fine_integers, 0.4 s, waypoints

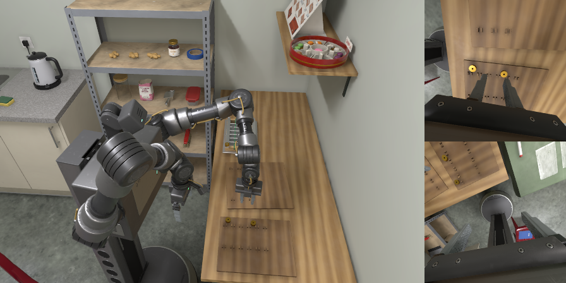R 289 -41 331, 0 0 -100, 0 -100 0, 110. L 498 186 144, -1 0 -100, 100 7 -1, 36. Base. Camera 577 -700 1268, -20 73 -66, 97 25 -1
28890,-4070,33124,31407,3,-3,11000,49787,18643,14409,-21443,-22886,51,3557,0,0,0

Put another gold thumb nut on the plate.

28888,-4043,33096,31412,5,-17,11000,52815,16900,10401,-14830,-27723,76,3557,6,1,5
